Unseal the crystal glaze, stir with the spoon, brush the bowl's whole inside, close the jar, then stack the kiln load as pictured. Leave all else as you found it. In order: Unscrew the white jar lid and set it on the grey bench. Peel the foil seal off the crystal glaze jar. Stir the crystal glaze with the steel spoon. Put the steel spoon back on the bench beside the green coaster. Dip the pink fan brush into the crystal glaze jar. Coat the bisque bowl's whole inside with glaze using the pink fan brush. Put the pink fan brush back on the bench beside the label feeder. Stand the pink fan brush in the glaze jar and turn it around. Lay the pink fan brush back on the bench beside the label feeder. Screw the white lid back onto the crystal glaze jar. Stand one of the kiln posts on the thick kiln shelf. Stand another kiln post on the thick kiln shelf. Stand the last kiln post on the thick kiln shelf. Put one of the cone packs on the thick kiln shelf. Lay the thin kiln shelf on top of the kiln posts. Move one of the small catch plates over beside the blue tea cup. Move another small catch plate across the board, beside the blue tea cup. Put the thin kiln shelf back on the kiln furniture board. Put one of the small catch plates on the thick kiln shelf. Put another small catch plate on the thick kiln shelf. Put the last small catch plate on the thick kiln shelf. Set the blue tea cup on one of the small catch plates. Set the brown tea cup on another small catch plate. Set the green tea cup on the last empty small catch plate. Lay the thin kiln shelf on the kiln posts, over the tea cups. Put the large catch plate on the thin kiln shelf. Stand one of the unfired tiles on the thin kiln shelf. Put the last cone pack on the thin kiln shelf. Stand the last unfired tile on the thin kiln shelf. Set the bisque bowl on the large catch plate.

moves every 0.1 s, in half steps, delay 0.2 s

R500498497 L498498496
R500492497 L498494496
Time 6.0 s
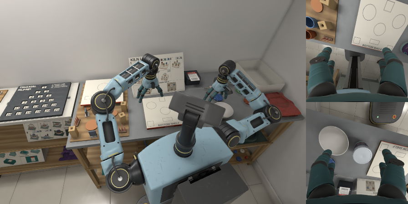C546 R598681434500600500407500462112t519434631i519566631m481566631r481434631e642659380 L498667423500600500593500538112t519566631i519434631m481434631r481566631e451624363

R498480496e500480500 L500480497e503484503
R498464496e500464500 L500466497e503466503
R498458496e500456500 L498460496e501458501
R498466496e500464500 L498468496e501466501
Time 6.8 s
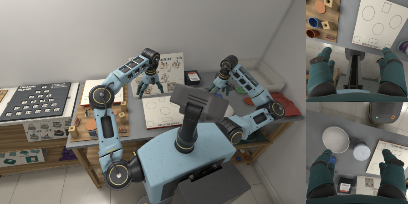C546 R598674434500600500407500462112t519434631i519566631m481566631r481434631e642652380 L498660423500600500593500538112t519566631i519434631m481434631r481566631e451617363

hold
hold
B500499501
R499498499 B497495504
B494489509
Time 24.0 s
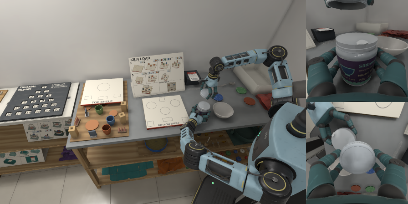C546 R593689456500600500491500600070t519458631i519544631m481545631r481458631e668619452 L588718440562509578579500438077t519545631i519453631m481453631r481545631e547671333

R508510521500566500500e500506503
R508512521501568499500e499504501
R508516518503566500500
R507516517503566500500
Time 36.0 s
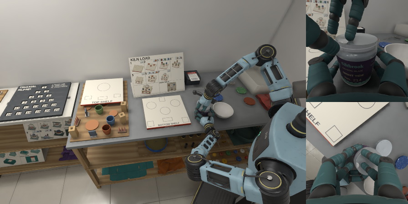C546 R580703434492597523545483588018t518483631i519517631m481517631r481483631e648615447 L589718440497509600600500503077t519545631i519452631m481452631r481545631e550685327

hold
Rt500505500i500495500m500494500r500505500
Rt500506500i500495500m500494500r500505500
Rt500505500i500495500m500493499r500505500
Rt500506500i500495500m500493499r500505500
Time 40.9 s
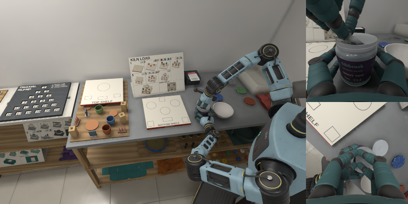C546 R581699437492597523545483588000t518497632i519508632m481507632r481493632e652615448 L589718440497509600600500503077t519545631i519452631m481452631r481545631e550685327

R514472523
R514468526
R516468527
R517466529
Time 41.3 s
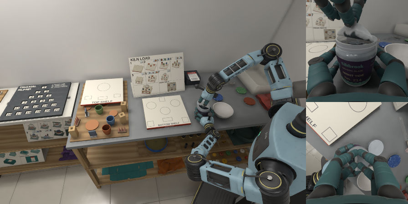C546 R584694442492597523545483588000t518497632i519508632m481507632r481493632e657614449 L589718440497509600600500503077t519545631i519452631m481452631r481545631e550685327

R517464529e532506507
R517456526e530506505
R516452525
R514446523
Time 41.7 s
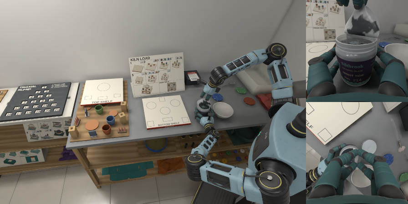C546 R587687448492597523545483588000t518497632i519508632m481507632r481493632e664615450 L589718440497509600600500503077t519545631i519452631m481452631r481545631e550685327

R513446522
R509460514
hold
hold
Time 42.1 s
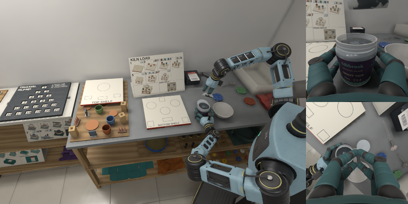C546 R589679451492597523545483588000t518497632i519508632m481507632r481493632e668615450 L589718440497509600600500503077t519545631i519452631m481452631r481545631e550685327

hold
hold
hold
hold
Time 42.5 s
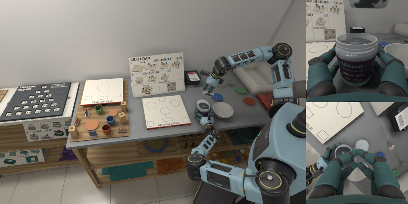C546 R589679452492597523545483588000t518497632i519508632m481507632r481493632e668614449 L589718440497509600600500503077t519545631i519452631m481452631r481545631e550685327

hold
hold
hold
hold
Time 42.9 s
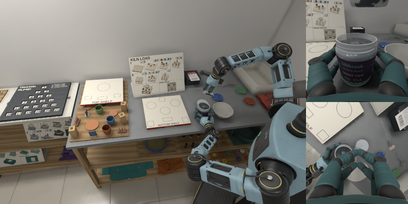C546 R589679452492597523545483588000t518497632i519508632m481507632r481493632e668614449 L589718440497509600600500503077t519545631i519452631m481452631r481545631e550685327

hold
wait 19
R489526525
R479554551
R470572570
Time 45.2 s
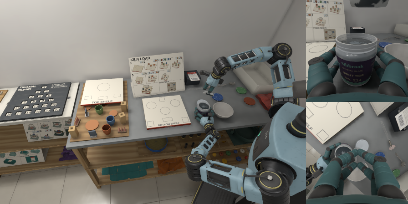C546 R588681454492597523545483588000t518497632i519508632m481507632r481493632e668615450 L589718440497509600600500503077t519545631i519452631m481452631r481545631e550685327

R469576574
R470576575
R471576574
R471576574e455546514
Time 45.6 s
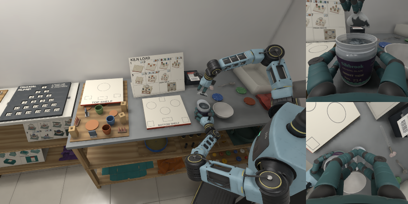C546 R583693466493597522545483588000t518497632i519508632m481507632r481493632e661619452 L589718440497509600600500503077t519545631i519452631m481452631r481545631e550685327

R470578572
R471580571
R472578561
R476574530
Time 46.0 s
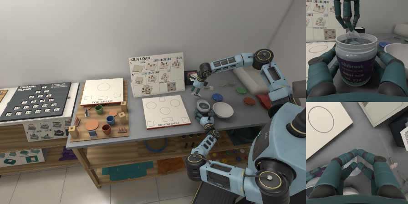C546 R577710481493597522545483588000t518497632i519508632m481507632r481493632e652627454 L589718440497509600600500503077t519545631i519452631m481452631r481545631e550685327

R480566495e456520493
R483556471e458504487
R484542464e458496484
R487530467e467498486
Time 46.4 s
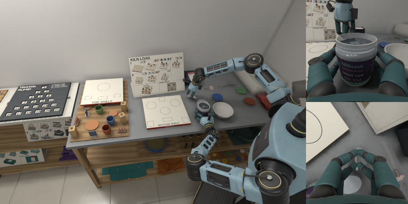C546 R573722481493597523545483588000t518497632i519508632m481507632r481493632e644632453 L589718440497509600600500503077t519545631i519452631m481452631r481545631e550685327

R490520472e477500490
Re487500494
hold
R501498496
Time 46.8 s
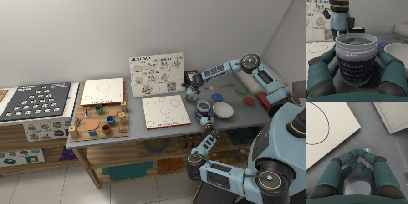C546 R571725477492597523545483588000t518497632i519508632m481507632r481493632e639631451 L589718440497509600600500503077t519545631i519452631m481452631r481545631e550685327

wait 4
Rt500508496i500485493m500488494r500514493
Rt500498498i500496496m500498497r500503496
Rt500487499i500509498m500509499r500491498
Rt500485499i500514499m500513500r500486499
Rt500486500m500515501r500485500
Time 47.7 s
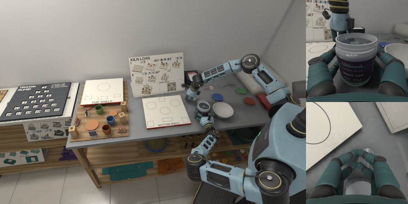C546 R571725477492597523545483588000t518495631i519507632m481508631r481492631e639631451 L589718440497509600600500503077t519545631i519452631m481452631r481545631e550685327

Rm500509500r500491500
Rm500504500
hold
R498494496
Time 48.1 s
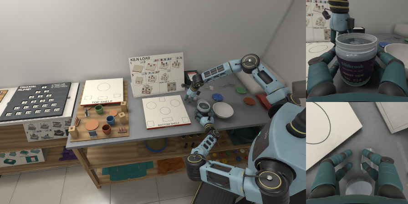C546 R571725477492597523545483588025t518479631i519521631m481521631r481479631e639631451 L589718440497509600600500503077t519545631i519452631m481452631r481545631e550685327

R495486493
R495470493
R497454495 Lt500475498i500539493m500539493
R500440497
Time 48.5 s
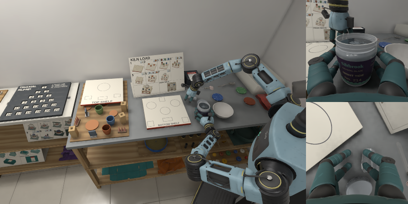C546 R570722477492597523545483588026t518479631i519521631m481521631r481479631e639630450 L589718440497509600600500503077t519545631i519452631m481452631r481545631e550685327

R503430500r500500501
R504440501
R503464500
R501486499
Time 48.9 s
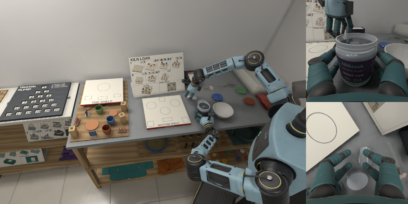C546 R571712477492597523545483588026t518479631i519521631m481521631r481478631e643625450 L589718440497509600600500503077t519545631i519452631m481452631r481545631e550685327

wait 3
Rt500498501i500502501m500502501r500498501
Rt500487503i500513503m500513503r500487503
Rt500472503i500529503m500529503r500471503
Rt500462500i500538500m500537500r500462499
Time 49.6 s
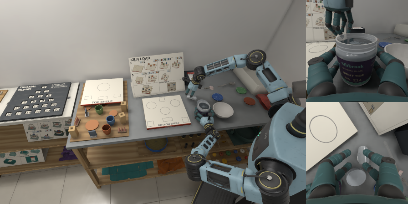C546 R571711477492597523545483588032t518476632i519524632m481524632r481476632e643624450 L589718440497509600600500503077t519545631i519452631m481452631r481545631e550685327

Rt500469498i500534497m500534497r500466497
Rt500480496i500522496
hold
Rt500496499
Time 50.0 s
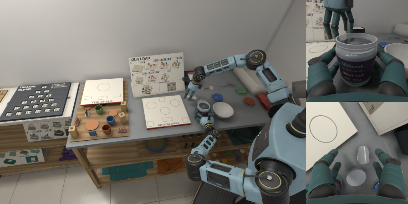C546 R571711477492597523545483588107t518438632i519561632m481561632r481438632e643624450 L589718440497509600600500503077t519545631i519452631m481452631r481545631e550685327

hold
R523498510499492499500t500513500i500488500m500488500r500511499
R567502533494482497500t500512500r500511500
R604504555491472498500t500511500i500489500m500488500r500511500
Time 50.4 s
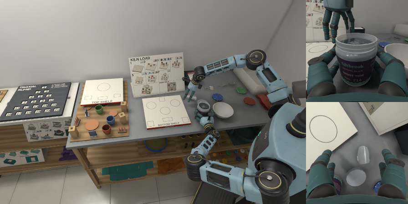C546 R571711477492597523544483588112t518434631i519565631m481565631r481435631e644624450 L589718440497509600600500503077t519545631i519452631m481452631r481545631e550685327

R622506564490466496500t500511499i500490499m500489499r500510499e612526531
R624506565491466495500t500512497i500489498m500489498r500511499e610534524
R624506563491466492500t500511494i500489494m500489493r500511497e600538514
R622506564491466492500t500516484i500487487m500486486r500512488
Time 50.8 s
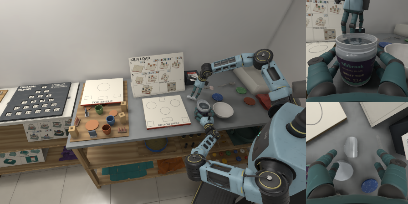C546 R589712487490598517528487595084t518450631i519551631m481550631r481449631e663628456 L589718440497509600600500503077t519545631i519452631m481452631r481545631e550685327

R622504564491466492500t500515484i500483483m500484483r500517483
R624504565492466491500t501513486i500486485m500486485r500515483
R624506565492466491500t500508491i500489488m500490489r500511487
R624506565494466489500t500503497i500492493m500493494r500508492
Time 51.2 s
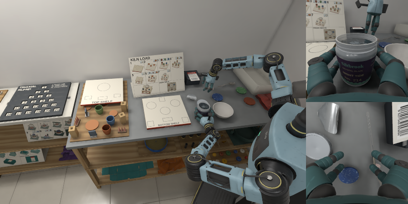C546 R611713499491599509506492599047t519470616i519533618m481533618r481465620e680635456 L589718440497509600600500503077t519545631i519452631m481452631r481545631e550685327

R624504565494466489500t500502498i500498497m500498497r500503497
R624504565494466489500t500502499i500497498m500497498r500503498
R624504565494466489500t500501499m500498499
R601502553497472489500t500505497i500492496m500492496r500508496
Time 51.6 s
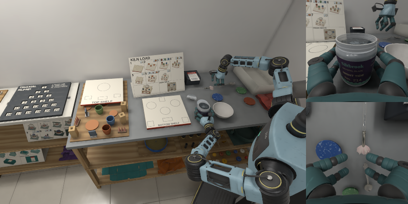C546 R633714512495600503484496599034t519475610i519525610m481525610r481474610e687640455 L589718440497509600600500503077t519545631i519452631m481452631r481545631e550685327

R560498529t500502499i500498499m500498499r500502499
Rt500501500i500501500m500500501
R506496500r500498501
R501496499501500499500t500499501i500502501m500502501
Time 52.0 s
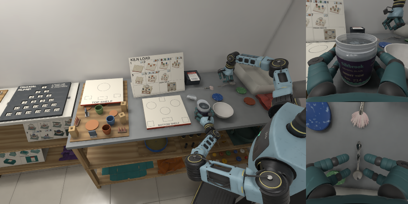C546 R649715520499600500469500595026t519478608i519520608m481520608r481479608e686641455 L589718440497509600600500503077t519545631i519452631m481452631r481545631e550685326

hold
hold
R499526499500504500500
R497554503500508500500
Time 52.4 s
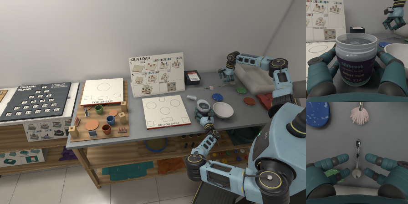C546 R649715520500600500469500595030t519477609i519523609m481523609r481477609e686641455 L589718440497509600600500503077t519545631i519452631m481452631r481545631e550685327

R497564503500510500500
R497556503
R500544500e469508507
R501538499e472504504
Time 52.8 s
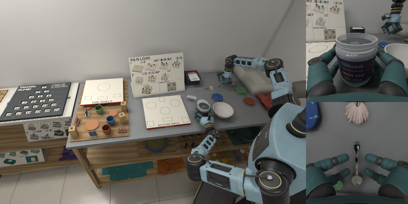C546 R648725521501600499474501596030t519477609i519523609m481523609r481477609e681643457 L589718440497509600600500503077t519545631i519452631m481452631r481545631e550685327

R500534497e472504504
R501530496e468498503
R501518496e473496503
hold
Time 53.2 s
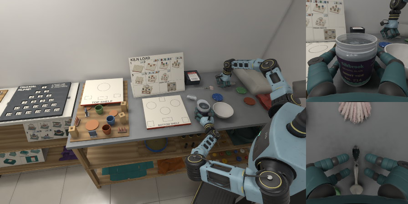C546 R648733522500600500474500596029t519477609i519523609m481523609r481477609e675643458 L589718440497509600600500503077t519545631i519452631m481452631r481545631e550685327

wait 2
Ri500500501m500501501
R501498499t500499501r500499501
hold
Ri500501501
